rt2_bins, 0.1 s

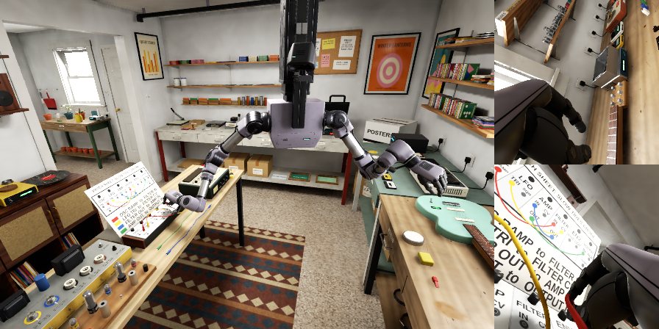R 61 -767 923, -48 -54 -69, -39 -58 72, 0, tips 12 38 124, 21 55 126, 5 45 64, -12 43 57, -28 40 52. L 487 497 1170, 12 51 -86, -93 -24 -27, 7, tips 15 -31 124, 22 -62 126, 5 -44 74, -11 -40 66, -27 -38 60. Base. Camera 1329 -293 1678, -92 2 -38, 3 100 -3

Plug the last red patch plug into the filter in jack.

0 138 131 128 128 126 130 254 128 128 128 128 128 128 128 128 128 128 128 128 128 128 128 128 128 128 128 128 128 238 128 128 128 128 128 128 128 128 128 128 128 128 128 128 128 127 127 124
